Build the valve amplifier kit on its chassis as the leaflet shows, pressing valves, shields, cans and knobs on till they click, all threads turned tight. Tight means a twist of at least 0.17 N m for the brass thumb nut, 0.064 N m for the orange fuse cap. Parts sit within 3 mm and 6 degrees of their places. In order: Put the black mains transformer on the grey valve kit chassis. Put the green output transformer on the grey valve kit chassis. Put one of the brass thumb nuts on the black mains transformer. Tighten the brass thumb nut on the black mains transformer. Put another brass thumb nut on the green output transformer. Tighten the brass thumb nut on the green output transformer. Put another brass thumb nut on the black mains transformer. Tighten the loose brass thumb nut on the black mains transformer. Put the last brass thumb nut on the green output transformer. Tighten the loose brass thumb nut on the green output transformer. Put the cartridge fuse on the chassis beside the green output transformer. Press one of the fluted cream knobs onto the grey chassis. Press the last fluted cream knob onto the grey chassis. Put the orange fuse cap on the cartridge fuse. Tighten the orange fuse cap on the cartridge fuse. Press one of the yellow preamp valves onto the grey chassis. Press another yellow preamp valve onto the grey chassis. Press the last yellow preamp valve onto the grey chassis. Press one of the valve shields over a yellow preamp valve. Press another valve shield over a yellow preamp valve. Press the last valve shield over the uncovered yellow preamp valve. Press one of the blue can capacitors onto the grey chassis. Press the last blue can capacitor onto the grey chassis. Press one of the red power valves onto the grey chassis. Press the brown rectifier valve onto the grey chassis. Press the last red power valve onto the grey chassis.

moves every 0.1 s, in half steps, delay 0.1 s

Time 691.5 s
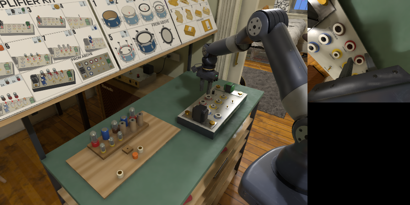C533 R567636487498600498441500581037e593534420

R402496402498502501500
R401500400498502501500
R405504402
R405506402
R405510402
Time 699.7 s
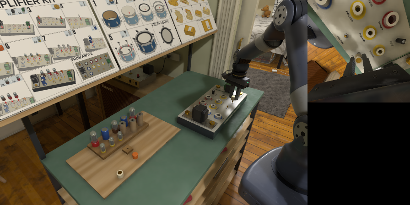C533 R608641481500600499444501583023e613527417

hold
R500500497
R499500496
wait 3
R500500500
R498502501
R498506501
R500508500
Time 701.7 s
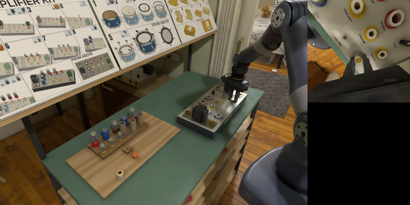C533 R607646481500600500444500583023e612530420

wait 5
R500496500
R500494500
hold
hold
R502498499500500500500
hold
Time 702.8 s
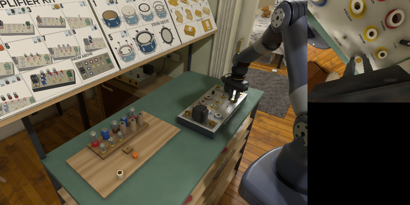C533 R607646481500600500444500583023e612529419

hold
hold
R502498499500500500514
hold
hold
R499500498
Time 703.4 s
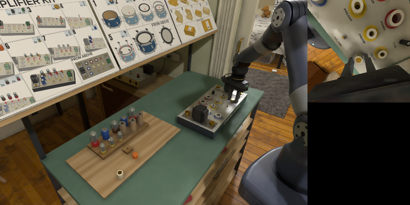C533 R608646481500600500443500582036e612529419

R499494498
R499482498
R497464497
R491450492
R474440478
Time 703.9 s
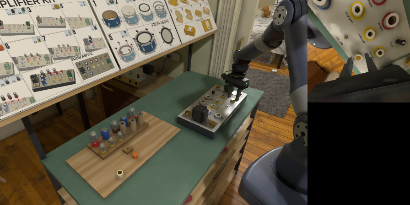C533 R607639480500600500443500582037e612526416

R442436455500502500500
R412440435
R398456424
R394472419
R391482416
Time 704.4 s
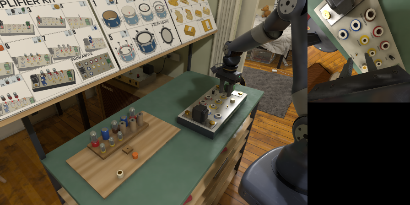C533 R586627466500600501444500583037e605517403

R390490418
R388494416
R388498416
R389498413498502501500
R389502413
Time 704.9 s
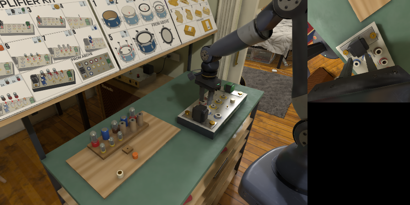C533 R556625443500600500444500583037e594512390

R390504415
R390504415
R391504416
R389506413
R389508413
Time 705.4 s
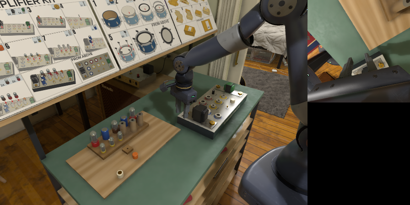C533 R523626418500600500445500583037e578515381

R390510415501502502500
R390514415
R391516413
R391520413
R393526415
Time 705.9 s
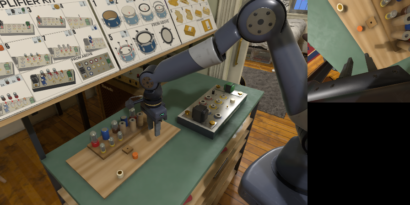C533 R493629395500600500446500584037e560524372

R396534415
R402546420
R409564428
R430574444
R459570466
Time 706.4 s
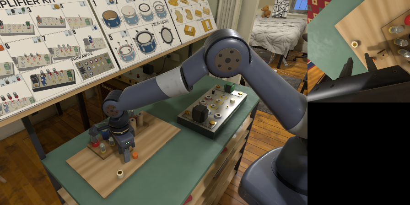C533 R468644375500600500446500584037e541543364

R483554486
R495528497
hold
hold
hold
hold
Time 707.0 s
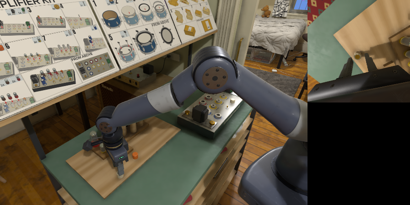C533 R465651373500600500445500584037e538548364

hold
R504498502
hold
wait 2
R505502496
R506508492
